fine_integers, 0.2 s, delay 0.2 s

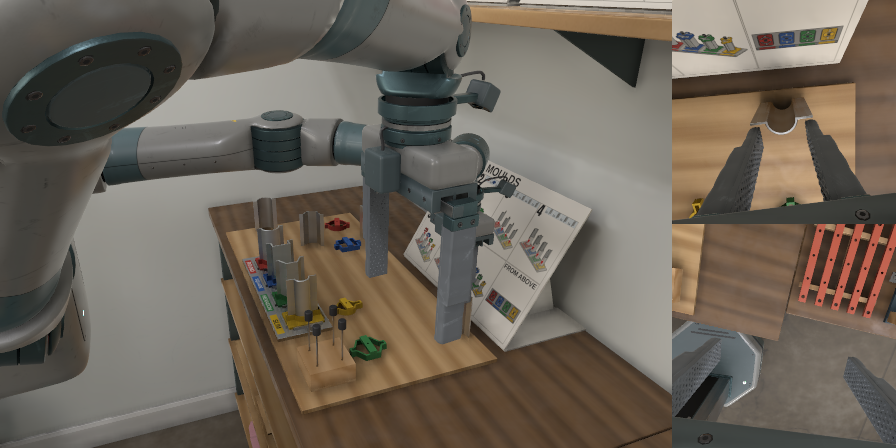R 455 -362 341, 0 0 -100, 0 -100 0, 128. L 755 -58 104, 0 0 -100, -3 -100 0, 45. Base. Camera 187 -776 638, 38 83 -41, 91 -42 -2
45452,-36227,34131,-31396,-6,28,12800,75480,-5837,10381,31394,-482,-43,4488,0,0,0

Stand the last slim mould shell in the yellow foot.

45446,-36216,34139,-31406,-2,5,12800,75712,-5847,9225,31404,-544,-43,4488,10,-20,0
